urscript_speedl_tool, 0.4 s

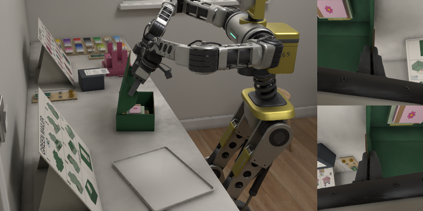R -102 622 1684, -49 87 -8, 27 6 -96, 2. L -93 623 1457, -49 87 4, -19 -6 -98, 2. Base. Camera 792, 1 42 91, 100 -1 0

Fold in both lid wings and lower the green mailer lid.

speedl(in_tool([0.021, 0.030, 0.004, 0.19, -0.21, 0.66]), a=5) # right
rq_move(254) # right
speedl(in_tool([0.020, -0.027, 0.003, -0.17, -0.21, -0.62]), a=5) # left
rq_move(255) # left
set_base([0.000, 0.000, 0.000])
